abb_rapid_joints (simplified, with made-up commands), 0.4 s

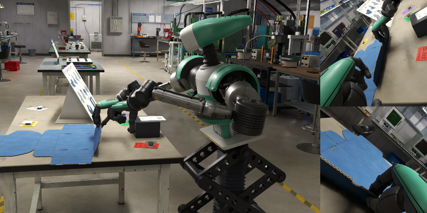R joints 65 52 -60 131 18 -86 70, 537 -138 62, 31 -4 -95, 95 -6 31, 0, tips 15 38 123, 20 51 124, 5 51 125, -13 50 122, -28 49 109. L joints 75 78 -55 119 116 -53 -35, 480 172 125, 10 -25 -96, -38 89 -27, 29, tips 16 -16 107, 16 -77 107, 6 -44 74, -10 -40 66, -22 -39 60. Torso joints 156. Base. Camera 705 1524 494, -25 -95 -20, -97 25 3
T_ROB_R: MoveAbsJ [64.9,51.6,-59.5,131.0,18.4,-86.1,69.5], v10, fine, tool0;
T_ROB_R: g_MoveTo 0.0;
T_ROB_R: Set_thumb [15.4,37.8,123.5];
T_ROB_R: Set_index [20.4,50.9,124.4];
T_ROB_R: Set_middle [4.9,50.7,124.9];
T_ROB_R: Set_ring [-12.6,49.8,121.6];
T_ROB_R: Set_little [-27.8,49.2,109.4];
T_ROB_L: MoveAbsJ [75.5,77.5,-55.4,118.7,115.6,-52.8,-35.2], v10, fine, tool0;
T_ROB_L: g_MoveTo 28.9;
T_ROB_L: Set_thumb [16.3,-16.3,106.8];
T_ROB_L: Set_index [16.1,-76.8,107.2];
T_ROB_L: Set_middle [6.1,-43.6,74.1];
T_ROB_L: Set_ring [-9.7,-40.4,65.7];
T_ROB_L: Set_little [-21.5,-38.8,59.6];
Set_torso [155.7];
Set_base [0.0,0.0,0.0];

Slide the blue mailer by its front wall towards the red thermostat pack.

T_ROB_R: MoveAbsJ [65.2,46.3,-61.7,132.8,16.0,-91.1,69.8], v100, fine, tool0;
T_ROB_R: Set_thumb [17.3,57.8,115.3];
T_ROB_R: Set_index [19.9,42.3,120.7];
T_ROB_R: Set_middle [5.0,44.6,121.7];
T_ROB_R: Set_ring [-11.6,47.0,120.1];
T_ROB_R: Set_little [-27.7,49.1,109.4];
T_ROB_L: g_MoveTo 28.4;
T_ROB_L: Set_thumb [16.3,-16.4,106.7];
T_ROB_L: Set_index [16.0,-76.9,107.2];
T_ROB_L: Set_middle [6.1,-43.2,74.3];
T_ROB_L: Set_ring [-9.7,-40.5,64.8];
T_ROB_L: Set_little [-21.4,-38.9,59.6];
